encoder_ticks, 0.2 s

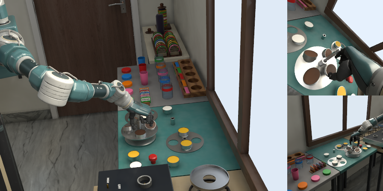R joints 69 70 -100 107 34 -44 73, 521 -299 892, 0 4 -100, 99 -13 0, 39, tips 15 10 124, 15 84 126, 6 44 74, -10 40 66, -22 39 60. Torso joints 785. Base. Camera 125 -1631 1745, 26 85 -46, 94 -34 -9
2831,2843,915,3260,2441,1552,2878,39,15,10,124,15,84,126,6,44,74,-10,40,66,-22,39,60,785,0,0,2048

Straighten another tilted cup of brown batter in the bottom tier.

2883,2850,887,3190,2677,1711,2634,39,15,9,124,15,84,126,6,44,74,-10,40,65,-22,39,60,784,0,0,2048
